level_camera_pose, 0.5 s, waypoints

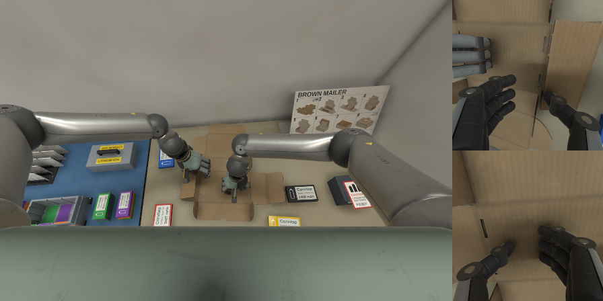R 41 793 265, 0 100 0, -100 0 3, 35, tips 0 -29 145, 23 24 146, 0 24 146, -23 24 146. L -109 727 315, 29 96 -1, -96 29 3, 41, tips 0 33 145, 23 -25 147, 0 -26 147, -23 -25 147. Base. Head 0 60. Camera 813, 0 87 50, 100 0 0
R510698316500600500400500503035t500500500i500500500m500500500r500500500 L473682329529596499404529503041t500500500i500500500m500500500r500500500 B500500500 E500500

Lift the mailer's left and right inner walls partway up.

R510700316500600500400500503035t500504501i500504501m500504501r500505502 L469668329528596499404528503035t500494499m500501500
